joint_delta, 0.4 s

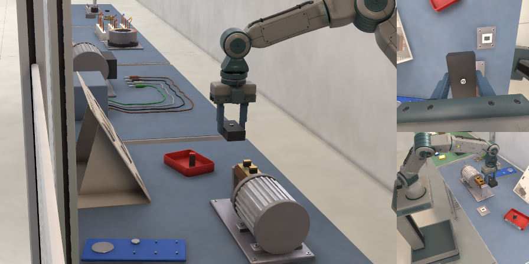R joints 53 43 51 84 -34 70 -99, 590 -210 1048, 0 0 -100, -98 -19 0, 48. Torso joints 550. Base. Camera 809 1425 1570, -8 -95 -31, -100 7 3

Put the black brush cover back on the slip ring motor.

R494461527583509467565490 B500500500
